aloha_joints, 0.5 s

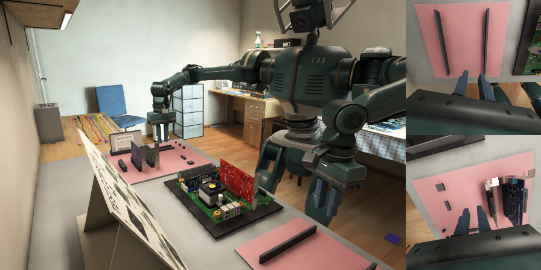R joints 68 78 -77 102 -96 83 -50, 410 -425 120, 0 0 -100, 96 -28 0, 18. L joints 106 43 -123 98 -80 67 18, 476 229 130, -1 1 -100, -52 -85 0, 24. Torso joints 421. Base. Camera 1000 319 443, -71 -63 -31, -66 75 1
[1.854, 0.744, -2.149, 1.706, -1.401, 1.178, 0.317, 0.22, 1.193, 1.359, -1.349, 1.777, -1.673, 1.441, -0.873, 0.16, 0.421, 0.000, 0.000, 0.000]

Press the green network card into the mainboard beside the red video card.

[1.854, 0.743, -2.149, 1.706, -1.401, 1.178, 0.317, 0.22, 1.202, 1.320, -1.338, 1.648, -1.667, 1.452, -0.965, 0.16, 0.421, 0.000, 0.000, 0.000]
